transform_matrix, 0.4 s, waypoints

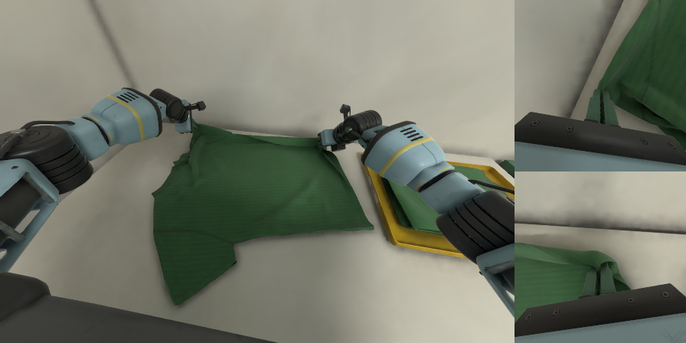R 792 -158 48, 59 23 -77, 32 -95 -4, 4. L 814 376 72, 67 6 -74, -72 -20 -66, 3. Base. Head 9 46. Camera 212 12 457, 69 11 -72, 15 -99 0
right matrix: 0.737 0.325 0.593 0.792 0.229 -0.945 0.233 -0.158 0.636 -0.036 -0.771 0.048; gripper: 0.004
left matrix: 0.183 -0.723 0.666 0.814 -0.979 -0.196 0.057 0.376 0.090 -0.663 -0.743 0.072; gripper: 0.003
base: 0.000 0.000 0.000
head: 0.152 0.798

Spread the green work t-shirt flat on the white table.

right matrix: 0.736 0.324 0.594 0.797 0.229 -0.945 0.232 -0.158 0.637 -0.035 -0.770 0.034; gripper: 0.005
left matrix: 0.185 -0.735 0.653 0.808 -0.978 -0.200 0.052 0.377 0.093 -0.648 -0.756 0.046; gripper: 0.004
